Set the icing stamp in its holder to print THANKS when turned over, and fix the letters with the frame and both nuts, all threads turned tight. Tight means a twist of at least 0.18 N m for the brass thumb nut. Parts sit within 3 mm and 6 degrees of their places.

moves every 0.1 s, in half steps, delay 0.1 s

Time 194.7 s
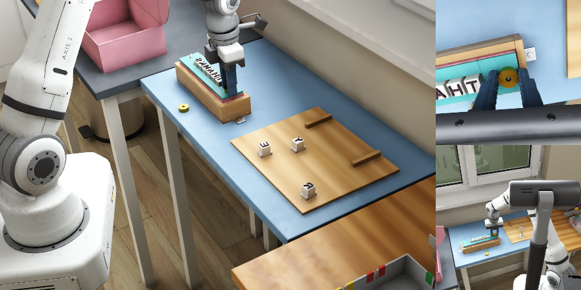C536 R490700584500600500542500409026e442584530

hold
R500498500500532500500
R500500500502578500500
R500500500502614498500
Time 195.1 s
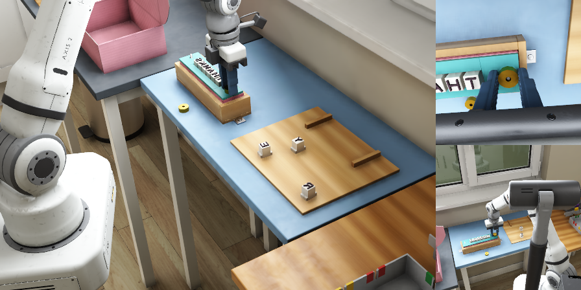C536 R490700584500600500541500409025e442584530

R500500500502626498500
R500500500502628500500
R500500500502628500500
R500500500502628500500
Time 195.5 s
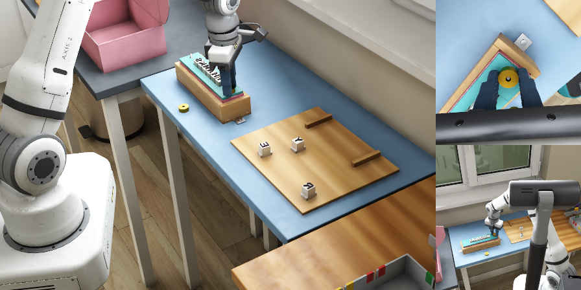C536 R490700584500600500461500408025e442584530

R500500500502628500500
R500500500502628500500
R500500500502628500500
R500500500502628500500
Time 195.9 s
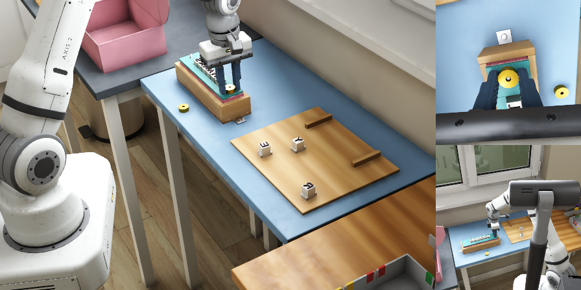C536 R490700584500600500404500472025e442584530

R500500500502628500500
R500500500500628500500
R500500500500628498500
R500500500500628498500
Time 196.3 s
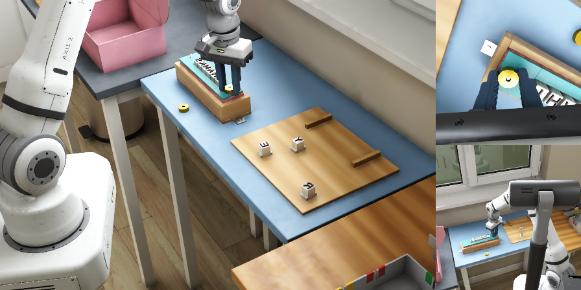C536 R490700584499600500418500557025e442584530

R500500500502628498500
R500500500502628498500
R500500500502628500500
R500500500502628500500
